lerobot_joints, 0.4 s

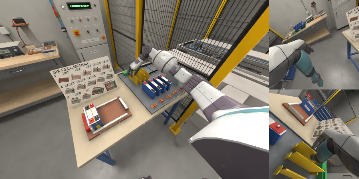R joints 69 46 -37 72 97 -82 -89, 796 -355 97, 26 9 -96, -9 99 7, 18, tips 21 39 153, 30 77 155, 5 78 154. L joints 61 120 -41 135 77 -53 57, 456 519 330, 1 0 -100, -94 -34 0, 119, tips 21 13 152, 30 -130 154, 6 -130 154. Torso joints 506. Base. Head -28 46. Camera 169 -38 617, 61 -33 -72, -47 -88 0
{"right_j1.pos": 69.0, "right_j2.pos": 45.6, "right_j3.pos": -37.0, "right_j4.pos": 71.8, "right_j5.pos": 97.1, "right_j6.pos": -82.0, "right_j7.pos": -88.9, "right_grip.pos": 16, "right_thumb_x.pos": 21.3, "right_thumb_y.pos": 38.6, "right_thumb_z.pos": 153.3, "right_index_x.pos": 30.1, "right_index_y.pos": 77.4, "right_index_z.pos": 154.5, "right_middle_x.pos": 5.5, "right_middle_y.pos": 77.6, "right_middle_z.pos": 154.3, "left_j1.pos": 60.7, "left_j2.pos": 119.5, "left_j3.pos": -41.3, "left_j4.pos": 135.0, "left_j5.pos": 77.3, "left_j6.pos": -52.8, "left_j7.pos": 57.0, "left_grip.pos": 100, "left_thumb_x.pos": 21.4, "left_thumb_y.pos": 13.5, "left_thumb_z.pos": 151.9, "left_index_x.pos": 29.9, "left_index_y.pos": -129.6, "left_index_z.pos": 153.6, "left_middle_x.pos": 5.8, "left_middle_y.pos": -130.1, "left_middle_z.pos": 154.5, "t1.pos": 506.5, "forward.pos": 0.0, "left.pos": 0.0, "turn_left.pos": 0.0, "pan.pos": -28.0, "tilt.pos": 45.9}

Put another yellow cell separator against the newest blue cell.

{"right_j1.pos": 68.7, "right_j2.pos": 45.5, "right_j3.pos": -37.0, "right_j4.pos": 71.6, "right_j5.pos": 97.0, "right_j6.pos": -81.8, "right_j7.pos": -89.2, "right_grip.pos": 14, "right_thumb_x.pos": 21.3, "right_thumb_y.pos": 40.6, "right_thumb_z.pos": 153.3, "right_index_x.pos": 30.1, "right_index_y.pos": 75.8, "right_index_z.pos": 154.6, "right_middle_x.pos": 5.5, "right_middle_y.pos": 76.1, "right_middle_z.pos": 154.3, "left_j1.pos": 60.7, "left_j2.pos": 119.5, "left_j3.pos": -41.3, "left_j4.pos": 134.9, "left_j5.pos": 77.3, "left_j6.pos": -52.8, "left_j7.pos": 57.0, "left_grip.pos": 100, "left_thumb_x.pos": 21.3, "left_thumb_y.pos": 13.5, "left_thumb_z.pos": 151.9, "left_index_x.pos": 30.0, "left_index_y.pos": -129.5, "left_index_z.pos": 153.6, "left_middle_x.pos": 5.8, "left_middle_y.pos": -130.1, "left_middle_z.pos": 154.5, "t1.pos": 506.5, "forward.pos": -0.2, "left.pos": -0.2, "turn_left.pos": 0.0, "pan.pos": -27.9, "tilt.pos": 45.9}
